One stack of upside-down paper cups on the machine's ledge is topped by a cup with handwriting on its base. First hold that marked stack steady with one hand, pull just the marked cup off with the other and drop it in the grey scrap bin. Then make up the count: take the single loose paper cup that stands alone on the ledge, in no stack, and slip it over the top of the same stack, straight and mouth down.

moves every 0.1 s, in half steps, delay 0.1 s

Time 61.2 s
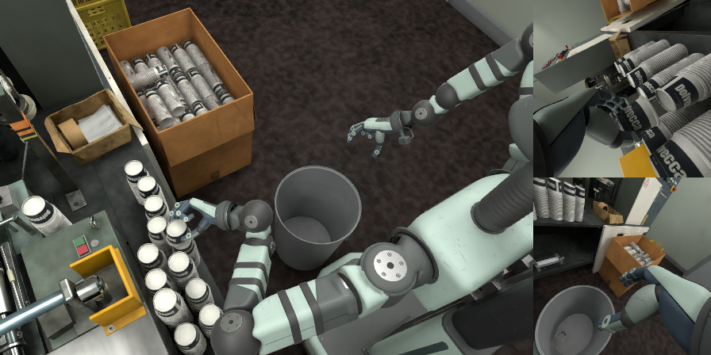C561 R580738406477593470422500563071t513497604i520580605m505581605r492533555e647635404 L457726333424547455551500414041t513488605i520434605m505435605r492465551e493690269

L503536501500502500500
L503532501
L504532499
L504532499
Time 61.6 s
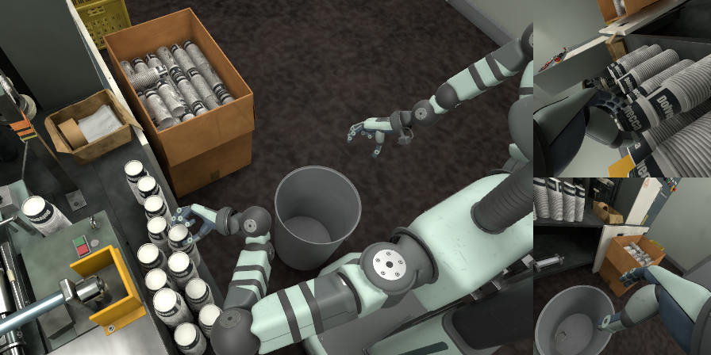C561 R580738406477593470422500563071t513497604i520580605m505581605r492533555e647635404 L457733334424547455551500414041t513488605i520434605m505435605r492465551e493691270

L504530499
L504528499
L504524499502500499500
L504516499e493496514
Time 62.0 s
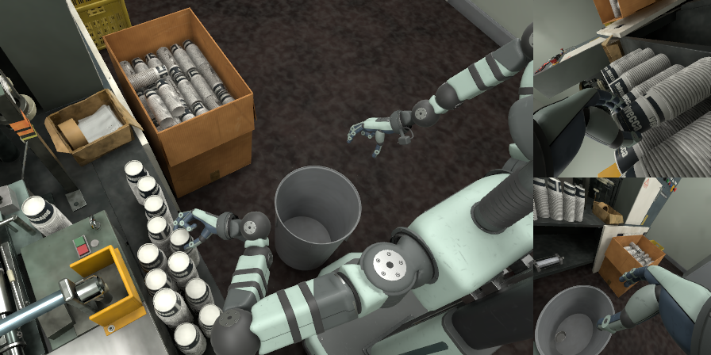C561 R580738406477593470422500563071t513497604i520580605m505581605r492533555e647635404 L457739334424547455551500414042t512489605i520434605m505435605r492465551e493691270

L504514499e493492519
L502510499e493490522
Re502502496 L503512498e491492523
L503512498499500503500e493492522
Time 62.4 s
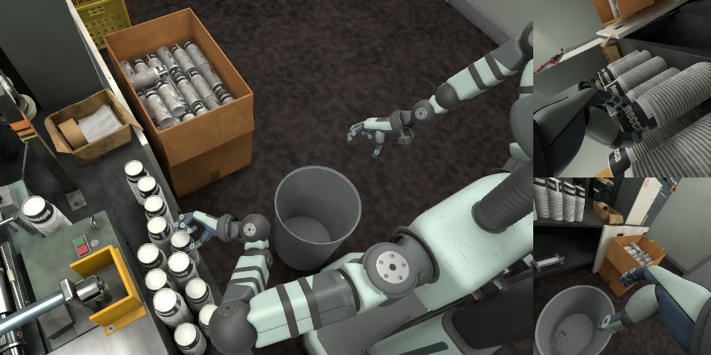C561 R580738406477593471422500563071t513497604i520580605m505581605r492533555e647635404 L457742334424548455551500414043t512490605i520433605m505434605r492465551e491689274

hold
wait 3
Lt501497500i500501500m500502500
Lt499500500i500500501m500501500
Lt500501500i500499500m500499500
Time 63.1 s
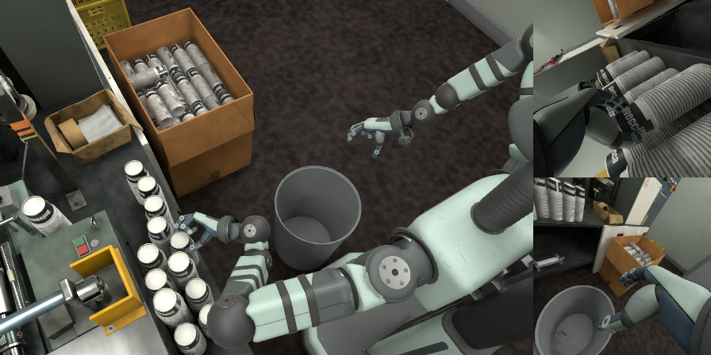C561 R580738406477593470422500563071t513497604i520580605m505581605r492533555e647635404 L457743334424547455551500414046t510492605i520433605m505433605r492465551e491689276

Li500499500
L504498499500500500500t501501500i500499500m500499500
Lt501501500i500498500m500498500
Lt501505500i500495500m500495500
Lt501505500i500494500m500493500r500501502
Lt501503500r500501503
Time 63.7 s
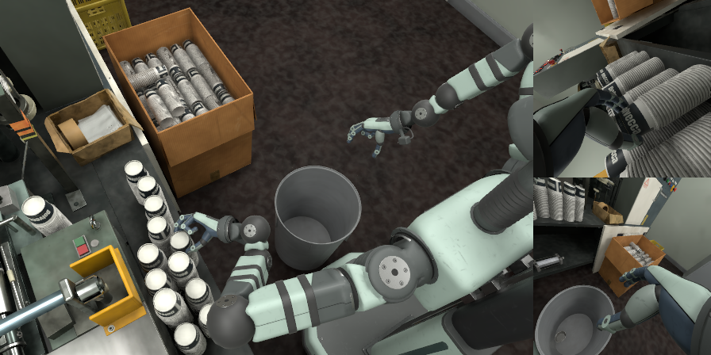C561 R580738406477593470422500563071t513497604i520580605m505581605r492533555e647635404 L457743334424547455551500414056t512496605i520427605m505427605r492466552e491689276

Lr500501504
L503488498i500499500
L503468498
L504454499
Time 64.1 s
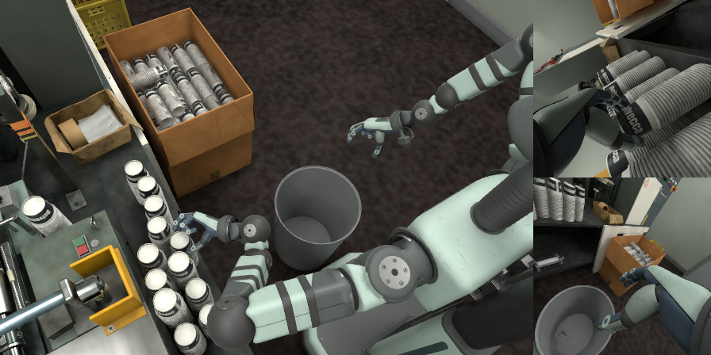C561 R580738406477593470422500563071t513497604i520580605m505581605r492533555e647635404 L457740334424547455551500414058t512496605i520426605m505425605r492466555e491689274

L507450500
L509444503
L516436506
L521430510
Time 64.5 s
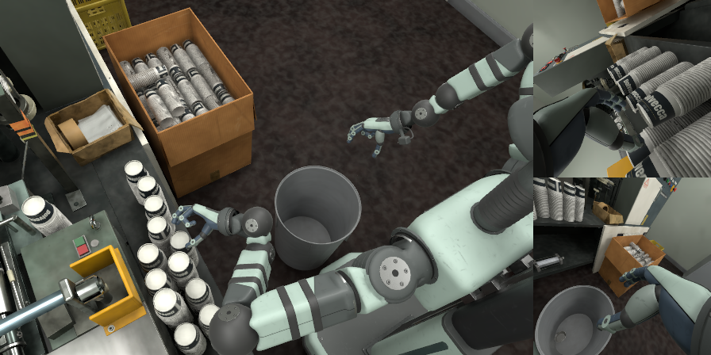C561 R580738406477593470422500563071t513497604i520580605m505581605r492533555e647635404 L459728335424547456550500414058t512496605i520426605m505425605r492466555e493688271

L524428511
L524436511
L520448509
L513466506
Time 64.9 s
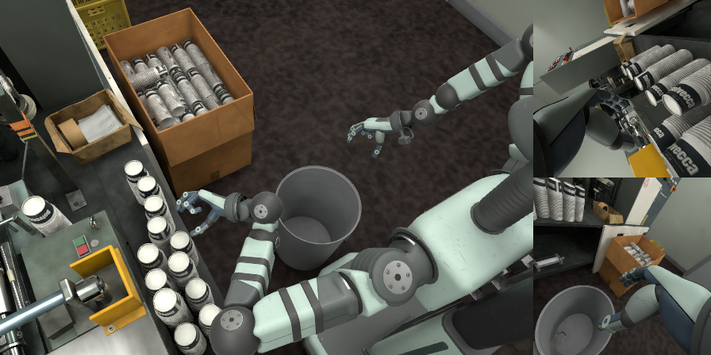C561 R580738406477593470422500563071t513497604i520580605m505581605r492533555e647635404 L463714337424547456550500414058t512496605i520426605m505425605r492466555e493686270

L507484503
hold
hold
hold
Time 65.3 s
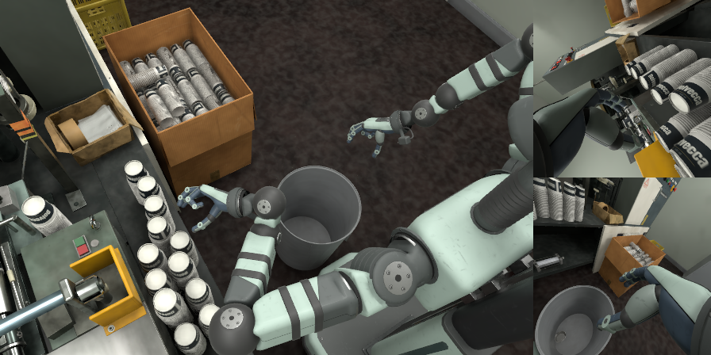C561 R580738406477593470422500563071t513497604i520580605m505581605r492533555e647635404 L464713337424547456550500414058t512496605i520426605m505425605r492466555e492685271

hold
hold
hold
hold
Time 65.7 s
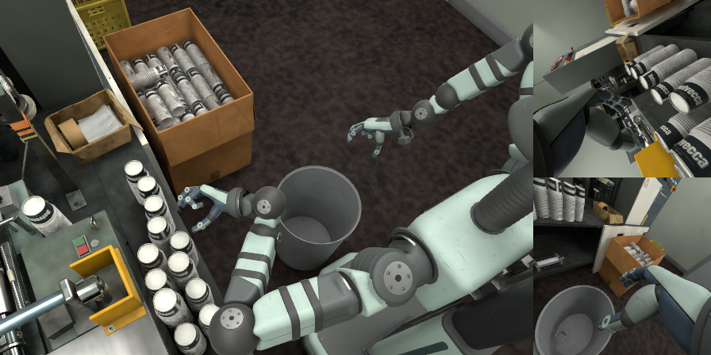C561 R580738406477593470422500563071t513497604i520580605m505581605r492533555e647635404 L464713337424547456550500414058t512496605i520426605m505425605r492466555e492685271

hold
hold
hold
hold
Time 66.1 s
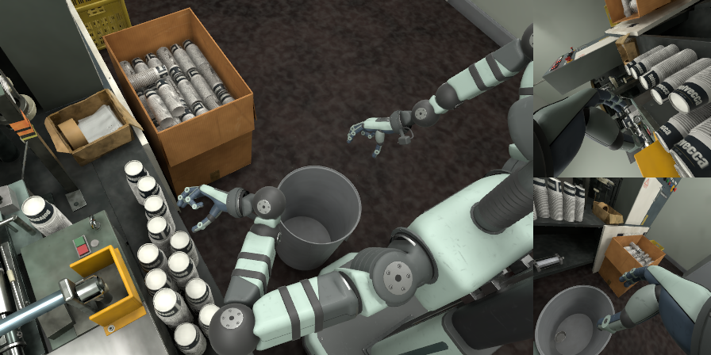C561 R580738406477593470422500563071t513497604i520580605m505581605r492533555e647635404 L464713337424547456550500414058t512496605i520426605m505425605r492466555e492685271

done
